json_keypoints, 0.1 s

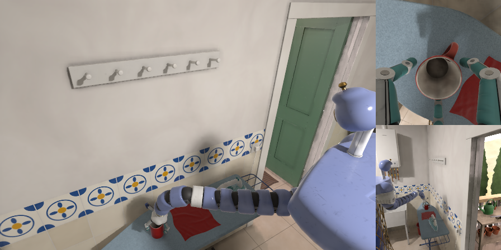R 628 539 955, 28 10 -96, 1 -99 -10, 96, tips 0 -56 147, 48 28 147, -49 28 147. Camera -167 769 2049, 77 -42 -48, -48 -88 0
{"arm": {"points": [594.3, 527.2, 1070.0, 626.9, 597.0, 961.2, 628.6, 481.5, 949.6], "thumb": [0.0, -56.2, 146.7], "index": [48.2, 27.9, 147.0], "middle": [-48.8, 28.1, 146.7]}}

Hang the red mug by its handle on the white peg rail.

{"arm": {"points": [593.6, 526.9, 1067.9, 626.1, 592.6, 958.6, 627.7, 485.1, 947.8], "thumb": [0.0, -51.3, 146.6], "index": [45.5, 26.0, 147.0], "middle": [-45.1, 26.2, 146.8]}}
